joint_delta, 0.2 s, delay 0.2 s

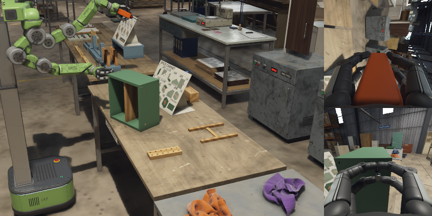R joints -10 -48 96 35 59 93 -22, 498 -372 277, 38 -92 3, -92 -38 2, 0, tips 18 -8 130, 18 5 130, -18 12 131, -18 -12 131. L joints 0 40 60 37 154 88 -25, 808 198 557, 89 0 -46, 46 3 89, 34, tips 19 26 146, 18 -24 146, -18 -25 146, -18 26 146. Torso joints 751. Base. Camera -62 -2569 988, 36 85 -39, 92 -39 0

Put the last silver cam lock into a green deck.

R528511500510532465492500t500502499i500498499m500496499r500504498 L500504501497498504498485t499469486i503543477m503543477r503456475 T498
